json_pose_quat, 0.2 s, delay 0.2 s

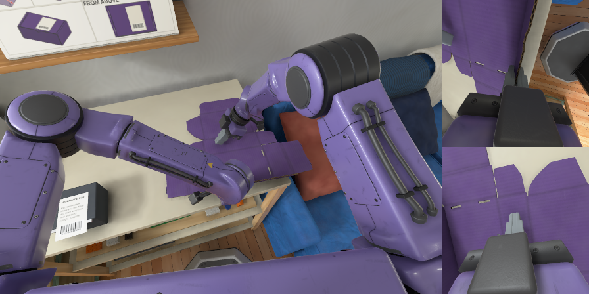R 541 -48 808, -5 50 -87, 99 11 0, 0. L 352 -43 820, 31 3 -95, -95 -10 -31, 7. Base. Head -6 57. Camera 120 -8 1419, 54 -6 -84, -11 -99 0
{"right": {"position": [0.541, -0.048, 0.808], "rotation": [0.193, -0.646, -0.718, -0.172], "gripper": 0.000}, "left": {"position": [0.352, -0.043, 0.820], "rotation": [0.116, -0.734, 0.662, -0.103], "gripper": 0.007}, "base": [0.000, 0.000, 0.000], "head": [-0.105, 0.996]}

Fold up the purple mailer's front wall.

{"right": {"position": [0.541, -0.048, 0.794], "rotation": [0.191, -0.647, -0.718, -0.174]}, "left": {"position": [0.383, -0.040, 0.892], "rotation": [0.045, -0.743, 0.666, -0.042], "gripper": 0.000}, "head": [-0.107, 0.994]}
